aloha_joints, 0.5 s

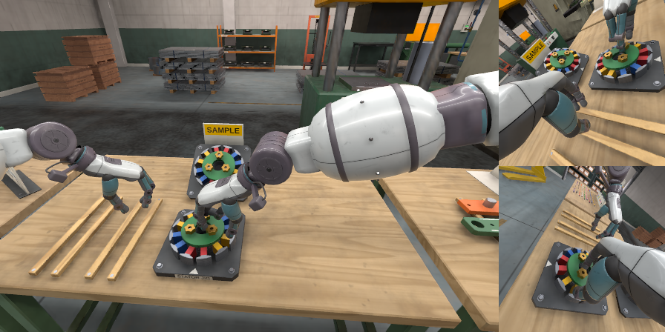R joints 138 27 -118 110 97 -27 3, 641 113 79, 1 3 -100, 25 97 4, 27, tips 22 29 153, 23 98 156, 9 55 93. L joints 132 71 -111 101 110 -46 -30, 719 374 75, 0 -1 -100, -64 77 0, 31, tips 22 -32 153, 34 -83 155, 9 -84 154. Torso joints 397. Base. Head 4 32. Camera 238 10 519, 85 6 -53, 7 -100 0
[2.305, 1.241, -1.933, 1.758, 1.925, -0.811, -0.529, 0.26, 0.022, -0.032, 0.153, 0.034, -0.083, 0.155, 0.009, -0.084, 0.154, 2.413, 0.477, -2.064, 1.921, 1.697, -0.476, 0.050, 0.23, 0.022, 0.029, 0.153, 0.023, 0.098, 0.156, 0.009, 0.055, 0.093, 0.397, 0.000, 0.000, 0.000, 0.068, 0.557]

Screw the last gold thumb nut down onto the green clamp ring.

[2.300, 1.240, -1.933, 1.752, 1.932, -0.809, -0.537, 0.26, 0.022, -0.032, 0.153, 0.034, -0.083, 0.155, 0.009, -0.083, 0.154, 2.447, 0.452, -2.103, 1.971, 1.610, -0.440, 0.182, 0.17, 0.022, 0.028, 0.153, 0.022, 0.084, 0.154, 0.009, 0.055, 0.093, 0.398, 0.000, -0.001, -0.003, 0.068, 0.558]
